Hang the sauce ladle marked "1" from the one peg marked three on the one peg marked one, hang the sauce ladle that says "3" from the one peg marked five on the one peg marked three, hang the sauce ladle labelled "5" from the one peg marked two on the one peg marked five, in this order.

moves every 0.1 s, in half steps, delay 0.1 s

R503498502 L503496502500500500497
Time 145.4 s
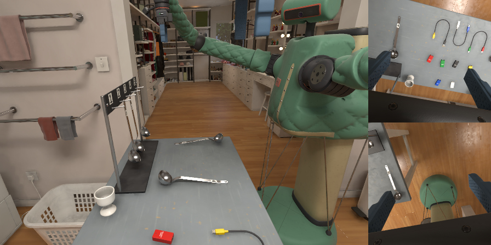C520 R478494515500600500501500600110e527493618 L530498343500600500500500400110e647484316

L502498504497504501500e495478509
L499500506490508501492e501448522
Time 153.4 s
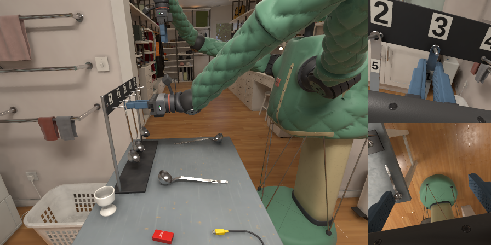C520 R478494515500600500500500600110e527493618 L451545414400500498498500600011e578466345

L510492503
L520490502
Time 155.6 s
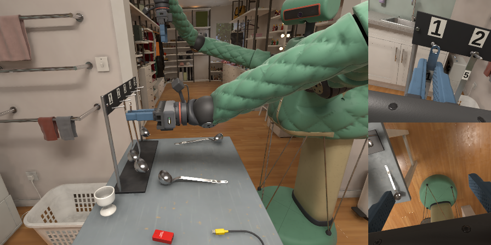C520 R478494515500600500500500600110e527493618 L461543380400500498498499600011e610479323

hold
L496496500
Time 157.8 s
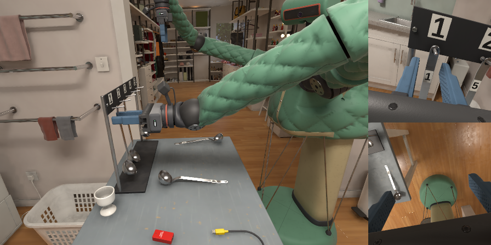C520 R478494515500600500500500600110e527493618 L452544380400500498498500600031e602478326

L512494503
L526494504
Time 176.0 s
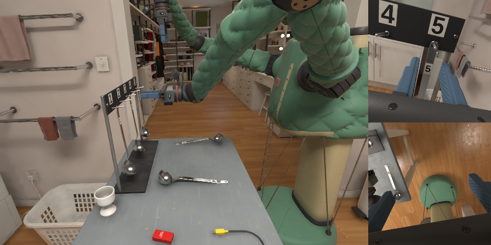C520 R478494515500600500500500600110e527493618 L460544449400500499499500600042e561470356

L570470488500500500540e535494472
L569462483500500500539e544494466
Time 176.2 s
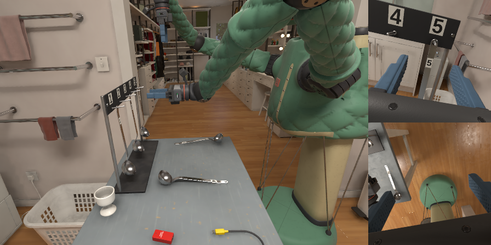C520 R478494515500600500500500600110e527493618 L467542448400500499499500600082e566469353

L562460481
L551466481
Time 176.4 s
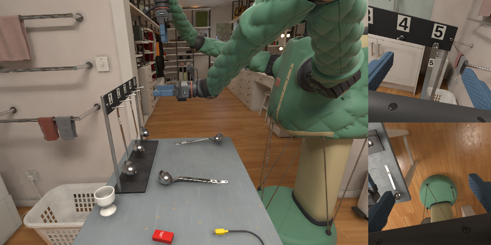C520 R478494515500600500500500600110e527493618 L474538446400500499499500600110e572468348

L536476487
L522484494
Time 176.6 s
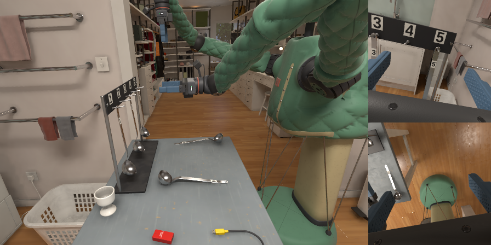C520 R478494515500600500501500600110e527493618 L479535444400500499499500600110e577467346

L510490499
hold
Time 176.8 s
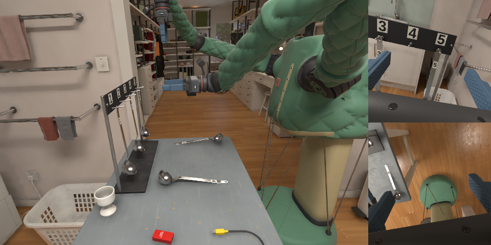C520 R478494515500600500500500600110e527493618 L481533443400500499499500600110e578467345

L503496502
hold
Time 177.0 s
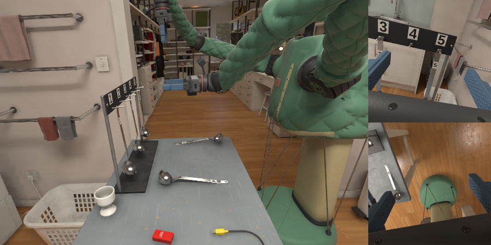C520 R477494515500600500500500600110e527493618 L481534443400500499499500600110e578467345

hold
hold
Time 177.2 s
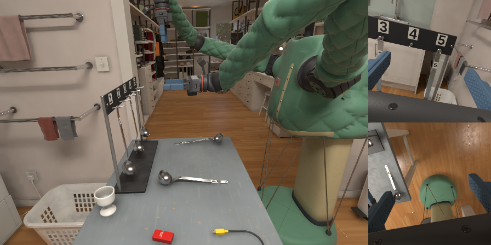C520 R478494515500600500500500600110e527493618 L481533443400500499499500600110e578467345

hold
hold
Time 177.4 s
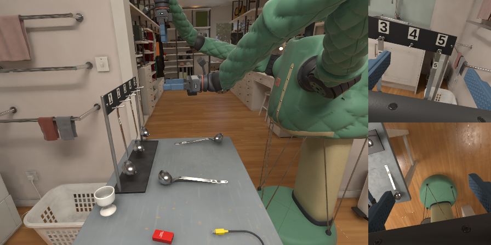C520 R478494515500600500500500600110e527493618 L481533443400500499499500600110e578467345

hold
hold
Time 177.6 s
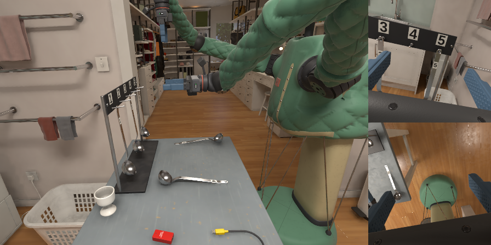C520 R478494515500600500500500600110e527493618 L481533443400500499499500600110e578467345

hold
hold
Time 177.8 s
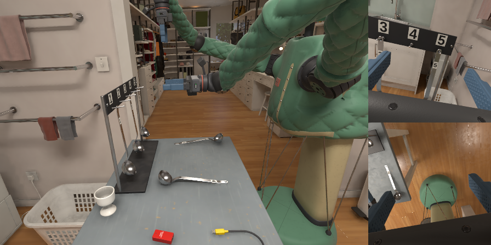C520 R478494515500600500500500600110e527493618 L481533443400500499499500600110e578467345

hold
hold
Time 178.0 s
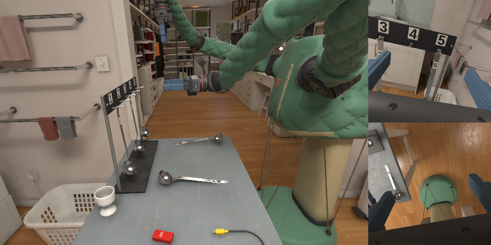C520 R478494515500600500500500600110e527493618 L481533443400500499499500600110e578467345

done
